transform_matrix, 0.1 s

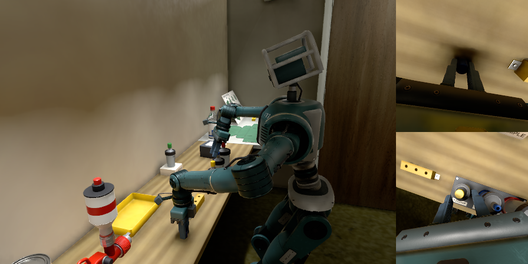R 368 11 176, 31 18 -93, 47 -88 -1, 40. L 378 398 16, 0 0 -100, 0 -100 0, 21. Base. Camera 66 1090 606, 32 -91 -28, -95 -32 -5
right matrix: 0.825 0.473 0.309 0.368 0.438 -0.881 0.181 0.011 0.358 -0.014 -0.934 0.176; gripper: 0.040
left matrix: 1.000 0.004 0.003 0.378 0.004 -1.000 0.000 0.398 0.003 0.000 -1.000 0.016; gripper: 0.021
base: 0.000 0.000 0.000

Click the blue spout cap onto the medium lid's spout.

right matrix: 0.885 0.394 0.249 0.357 0.367 -0.918 0.148 -0.033 0.287 -0.040 -0.957 0.205; gripper: 0.042
left matrix: 1.000 0.003 0.003 0.378 0.003 -1.000 0.001 0.398 0.003 -0.001 -1.000 0.019; gripper: 0.010
